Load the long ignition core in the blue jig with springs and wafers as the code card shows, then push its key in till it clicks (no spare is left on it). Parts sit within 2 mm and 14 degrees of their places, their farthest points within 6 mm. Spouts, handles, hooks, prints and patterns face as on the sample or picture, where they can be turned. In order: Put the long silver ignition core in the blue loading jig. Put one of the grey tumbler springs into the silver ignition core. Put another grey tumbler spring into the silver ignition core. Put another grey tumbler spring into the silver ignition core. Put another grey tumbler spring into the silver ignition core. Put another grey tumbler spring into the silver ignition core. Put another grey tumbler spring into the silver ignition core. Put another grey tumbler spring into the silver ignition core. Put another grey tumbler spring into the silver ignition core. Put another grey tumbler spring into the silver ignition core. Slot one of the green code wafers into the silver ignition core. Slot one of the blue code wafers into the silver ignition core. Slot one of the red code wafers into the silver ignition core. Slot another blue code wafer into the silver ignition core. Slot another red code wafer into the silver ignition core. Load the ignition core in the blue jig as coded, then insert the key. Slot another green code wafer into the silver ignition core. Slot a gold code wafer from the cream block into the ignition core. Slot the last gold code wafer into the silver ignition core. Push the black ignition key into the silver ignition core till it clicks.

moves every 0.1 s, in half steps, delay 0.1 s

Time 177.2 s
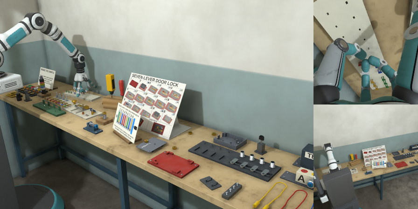C520 R361676804500600500409500541008t500489632i612464630m507510633r493509633l392465633e316542747

hold
hold
R498508495
R495518491
R493528491
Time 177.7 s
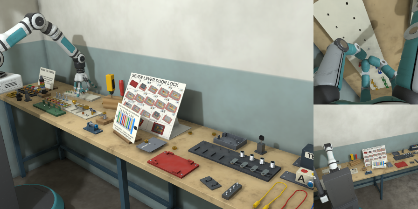C520 R361676804500600500409500541008t500489632i612464630m507510633r493509633l392465633e316542747

R494532493
R496528494
R499518497
R499508497
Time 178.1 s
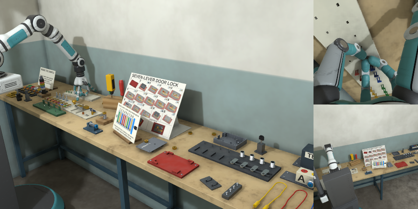C520 R360683803500600500409500541008t500489632i612464630m507510633r493509633l392465633e317545748

hold
R499502497500502500500t500499501
hold
Rr500501501
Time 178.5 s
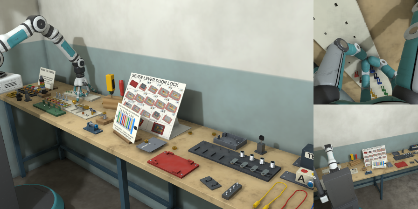C520 R360684803500600500409500542007t500489632i612464630m507510632r493509632l392465633e317546749

Rt500501501i501500499m499499501r501500501
Rt500504501m497497501r503497501
hold
Rt500505500m496496500r503496500
Rt500504500m496495501r504496502
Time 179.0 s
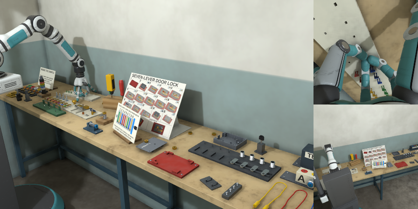C520 R360683803500600500409500542002t500492633i611464631m507508633r494507633l392465633e317546749

Rt500502498m498498498r503499498
Rt500507493i499500500m495495493r506496493l498500498
Rt500512488i497501503m492491489r508492489l501501501
Rt500513488i495502504m491490489r509491489l504501503
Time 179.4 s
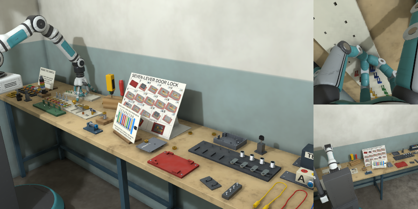C520 R360683803500600500409500542000t500494632i610464632m506506633r494504633l392465633e317546749

R500498496i495502504l504501503
R500496496i495502504l504501503
Rt500511490i494502504m492491490r509492490
R501496498t500508493i494502504m493493493r508494492l501500500
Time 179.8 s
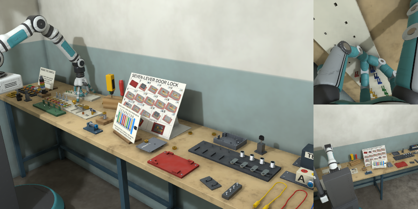C520 R360684803500600500409500542000t500494632i603467637m506506632r494504632l400467640e317546749

hold
Ri495501503r508493492
hold
Rt500510491m492492491r508492490
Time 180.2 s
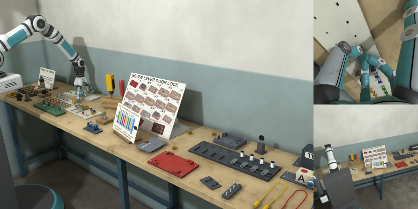C520 R360683803500600500409500542000t500495632i597469641m506506632r494505632l404469643e317545748

Ri498501501m492491491r509491490
R499498497t500512489m491490489r510490488
R499492497t500512490
R499484497i498500501
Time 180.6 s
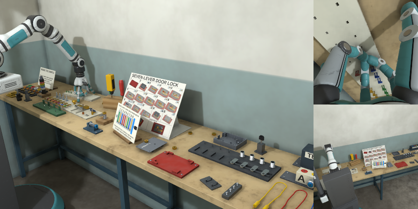C520 R360683803500600500409500542000t500495632i594470643m506506632r494505632l405469643e317545748

R501472492
R504460484
R507444471500502500500
R511436455501506498500
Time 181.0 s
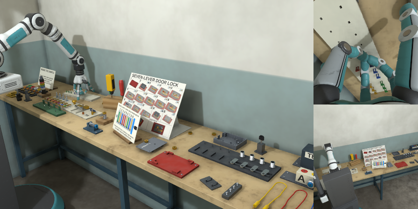C520 R360678802500600500409500542000t500495632i592470644m506506632r494505633l405469643e316541746

R519442432503514499500
R525454411503522499500
R527468399503528497500
R526480396503530497500
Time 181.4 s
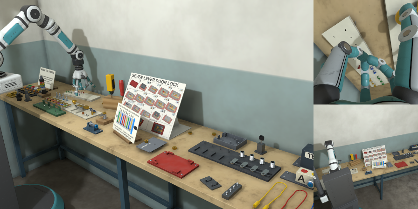C520 R364666788501600502414500551000t500495632i592470644m506506632r494505633l405469643e315529736

R527490395503530497500
R529496395503532497500t500511490m491489488r510489487
R528498397505534498500
R526498398505534498500
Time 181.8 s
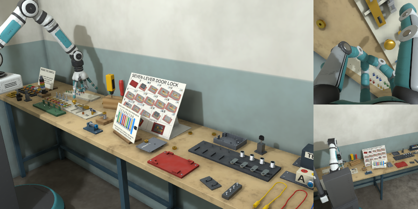C520 R370663766504600504428500569000t500495632i592470644m506506632r494505633l405469643e317521724

R524498402505534498500
R525498405505536498500
R524498406505536498500
R524498406505534498500
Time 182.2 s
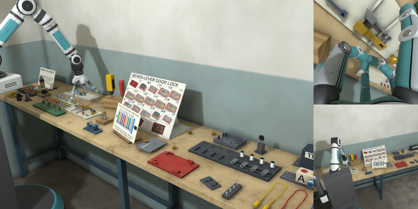C520 R376663744507599508448497586000t500495632i592470644m506506632r494505633l405469643e320517713

R522500408506534500500
R524500408506534500500
R524498408507534499500
R524498406507534499500
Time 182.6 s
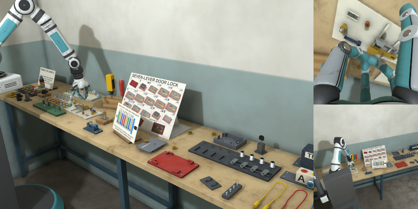C520 R381663725509599511472492596000t500495632i592470644m506506632r494505633l405469643e323516702

R523498406506534500500
R523498404508534501500t500510491r510488486
R524498402508534501500
R526498398506534500500
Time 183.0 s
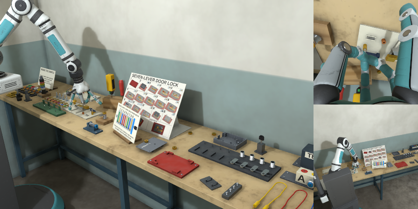C520 R386663707512598513494487599000t500495632i592470644m506506632r494505633l405469643e325516691

R526500396506532500500
R524502396508532501500
R526502396508530501500
R525504400508528501500
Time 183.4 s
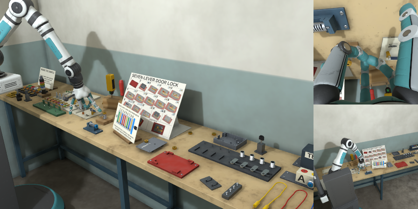C520 R393664682515597516522480596000t500495632i592470644m506506632r494504633l405469643e327518678

R524510408506524500500
R520518422504518501500
R513532451502512501500
R506542479
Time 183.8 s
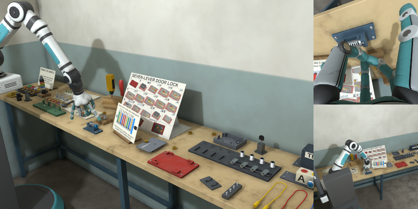C520 R399666662517597519539476589000t500495632i592470644m506506632r494504633l405469643e330523667

R503538497
R501528503
R501512503
hold
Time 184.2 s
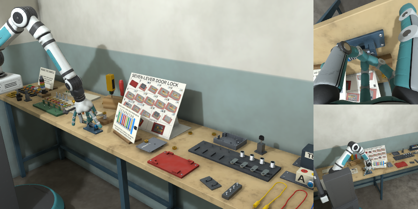C520 R400674660518597519541475588000t500495632i592470644m506506632r494504633l405469643e334529665

hold
R497498501
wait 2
R497498501t500510492r510488485
R497500503
hold
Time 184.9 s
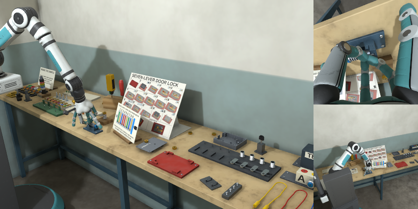C520 R400675660518597519541476588000t500495632i592470644m506506632r494504633l405469643e335529665

hold
hold
R497500501
R499502502
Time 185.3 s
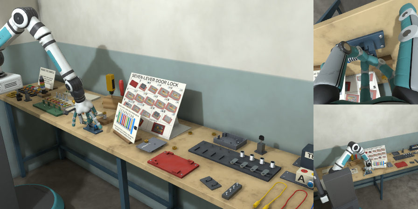C520 R400675660518597519541476588000t500495632i592470644m506506632r494504633l405469643e335529665

R499506502
R501508503
hold
R499502502
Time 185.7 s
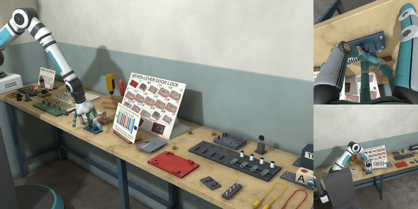C520 R400676660518597519541476588000t500495632i592470644m506506632r494504633l405469643e336531665

hold
hold
Rt500509493m491488488r510487484
hold
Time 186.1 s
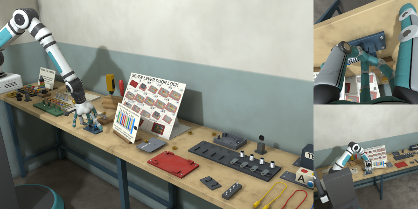C520 R400677660518597519541476588000t500495632i592470644m506506632r494504633l405469643e336531665

hold
hold
hold
hold
R497500503
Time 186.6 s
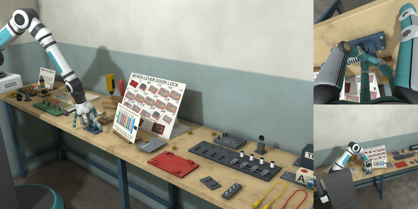C520 R400677660518597519541476588000t500494632i592470644m505506632r494504633l405469643e336531665

hold
R497498503
Rt500507495m494491491r508490488l496499498
Rt500502498m498497497r503496496l499500499
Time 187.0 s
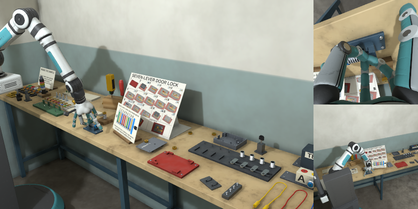C520 R400676660518597519541476588000t500494632i592470644m505506632r494504633l405469643e336531665

Rt500499500m500501500r500501500l501500500
Rr499501500
R497498501t500499500m501501500l503501502
Rt500495500i509497494m502504500r498504500l494498496
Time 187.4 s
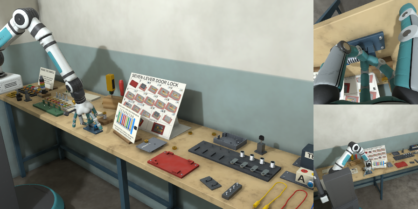C520 R400676661518597519541476588000t500493632i592470644m506506632r494505633l406469643e336531665

Rt500495500i515496490r499505500l487496491
Ri516495489r500504500l485496489
R498496499i512496491m500501500
R499488497i507498494l493498494
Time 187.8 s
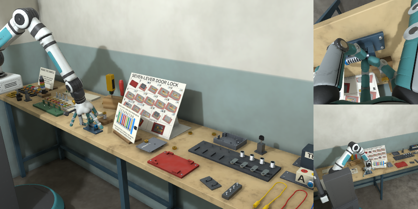C520 R400676661518597519541476588008t500488632i607465634m508510632r492509633l394465635e336530665

R500480494l495498496
R512474486
R523472479i503499497
R528476479500502500500l499500499
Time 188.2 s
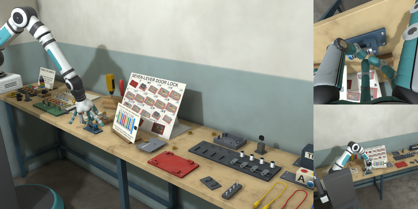C520 R402672658518597519541476588008t500488632i610464632m508510632r493509633l388464630e334529665

R525482482
R518486488i503499497
R512490492
R509494495
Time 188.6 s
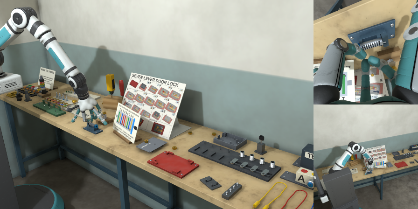C520 R407669655518597518542476588008t500488632i611464631m508510632r492509633l389464631e334529663

hold
hold
R497498501
R497496503t500498500m501501500r499502500
R494488509t500494500m503504500r497505500
